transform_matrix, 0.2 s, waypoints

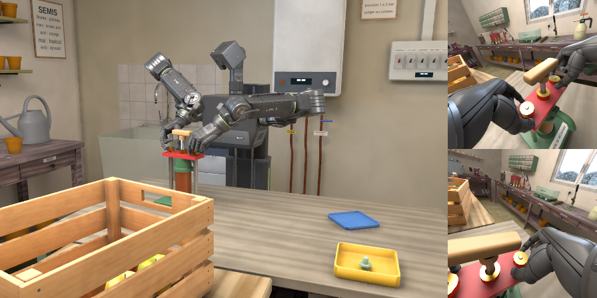R 559 -18 1039, 39 29 -87, 63 -77 2, 19, tips 12 18 104, 13 60 105, 5 37 53, -8 35 48, -18 35 43. L 572 91 1038, -23 -43 -87, -87 50 -1, 20, tips 13 -17 104, 12 -63 105, 5 -36 60, -8 -33 54, -18 -34 48. Base. Camera 1689 730 1302, -88 -43 -20, -43 90 1
right matrix: 0.666 0.635 0.391 0.559 0.563 -0.772 0.295 -0.018 0.489 0.024 -0.872 1.039; gripper: 0.019; thumb: 0.012 0.018 0.104; index: 0.013 0.060 0.105; middle: 0.005 0.037 0.053; ring: -0.008 0.035 0.048; little: -0.018 0.035 0.043
left matrix: -0.437 -0.868 -0.234 0.572 -0.754 0.496 -0.431 0.091 0.490 -0.012 -0.871 1.038; gripper: 0.020; thumb: 0.013 -0.017 0.104; index: 0.012 -0.063 0.105; middle: 0.005 -0.036 0.060; ring: -0.008 -0.033 0.054; little: -0.018 -0.034 0.048
base: 0.000 0.000 0.000

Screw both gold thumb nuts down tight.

right matrix: 0.388 0.888 0.246 0.561 0.776 -0.459 0.433 -0.020 0.497 0.023 -0.867 1.039; thumb: 0.012 0.017 0.104; index: 0.013 0.061 0.106; middle: 0.005 0.036 0.060; ring: -0.008 0.034 0.052; little: -0.018 0.034 0.047
left matrix: -0.112 -0.993 -0.041 0.571 -0.863 0.118 -0.492 0.090 0.493 -0.020 -0.870 1.038; middle: 0.005 -0.036 0.062; ring: -0.008 -0.033 0.055; little: -0.018 -0.033 0.049
